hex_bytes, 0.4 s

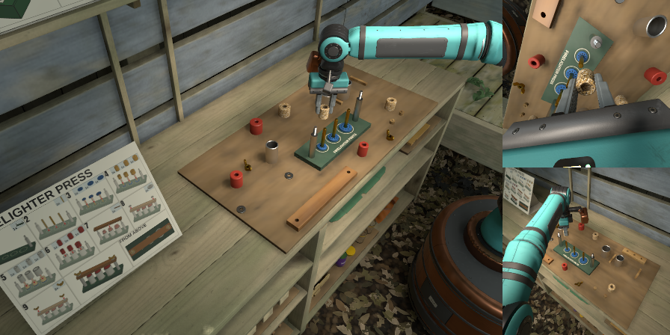R 227 773 1040, 0 100 0, -100 0 -3, 29. Camera 960, 0 70 71, 100 0 0

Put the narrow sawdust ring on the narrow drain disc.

8007CD801800800800D25
